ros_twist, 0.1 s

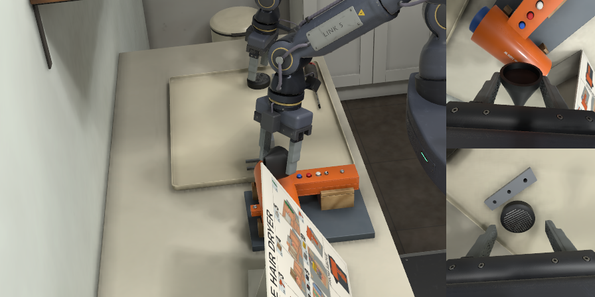R 486 -427 815, 18 -8 -98, 48 88 2, 78. L 503 145 927, 17 15 -97, -63 78 1, 63. Base. Camera 617 1322 1810, -1 -81 -58, -99 7 -9

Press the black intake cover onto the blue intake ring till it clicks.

right_twist: {linear: {x: 0.000, y: 0.000, z: 0.000}, angular: {x: 0.00, y: 0.00, z: 0.00}}
right_gripper: {position: 0.078}
left_twist: {linear: {x: 0.005, y: 0.054, z: 0.001}, angular: {x: -0.04, y: 0.01, z: 0.73}}
left_gripper: {position: 0.052}
cmd_vel: {linear: {x: 0.000, y: 0.000}, angular: {z: 0.00}}
